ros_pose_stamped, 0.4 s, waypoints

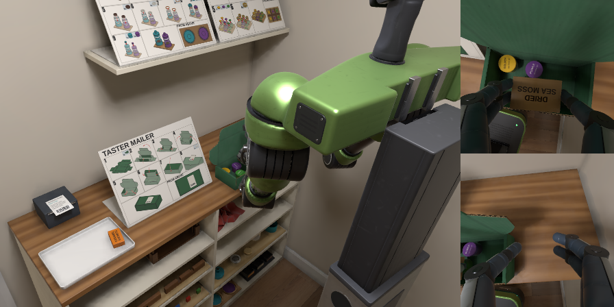R 692 -382 1013, 57 10 -82, 18 -98 0, 49, tips 0 -34 146, 12 33 147, -12 33 146. L 628 -183 971, 36 9 -93, 22 -97 0, 69, tips 0 42 145, 12 -44 146, -12 -44 147. Base. Camera -342 670 1845, 65 -51 -56, -58 -81 6
right_pose: {position: {x: 0.6921, y: -0.3818, z: 1.0129}, orientation: {x: -0.950, y: -0.084, z: -0.300, w: 0.026}}
right_gripper: {position: 0.0495}
right_thumb: {thumb_x: 0.0000, thumb_y: -0.0338, thumb_z: 0.1456}
right_index: {index_x: 0.0115, index_y: 0.0328, index_z: 0.1469}
right_middle: {middle_x: -0.0115, middle_y: 0.0329, middle_z: 0.1464}
left_pose: {position: {x: 0.6281, y: -0.1827, z: 0.9708}, orientation: {x: -0.975, y: -0.110, z: -0.190, w: 0.024}}
left_gripper: {position: 0.0686}
left_thumb: {thumb_x: 0.0000, thumb_y: 0.0418, thumb_z: 0.1450}
left_index: {index_x: 0.0115, index_y: -0.0439, index_z: 0.1465}
left_middle: {middle_x: -0.0115, middle_y: -0.0439, middle_z: 0.1466}
base: {forward: 0.0000, left: 0.0000, turn_left: 0.000}

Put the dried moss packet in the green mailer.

right_pose: {position: {x: 0.6921, y: -0.3816, z: 1.0130}, orientation: {x: -0.950, y: -0.084, z: -0.300, w: 0.025}}
right_gripper: {position: 0.0499}
right_index: {index_x: 0.0115, index_y: 0.0331, index_z: 0.1469}
right_middle: {middle_x: -0.0115, middle_y: 0.0326, middle_z: 0.1464}
left_pose: {position: {x: 0.6419, y: -0.2240, z: 0.8938}, orientation: {x: -0.977, y: -0.093, z: -0.191, w: 0.017}}
left_gripper: {position: 0.0539}
left_thumb: {thumb_x: 0.0000, thumb_y: 0.0263, thumb_z: 0.1432}
left_index: {index_x: 0.0115, index_y: -0.0296, index_z: 0.1454}
left_middle: {middle_x: -0.0115, middle_y: -0.0301, middle_z: 0.1456}
base: {forward: -0.0001, left: 0.0001, turn_left: 0.000}
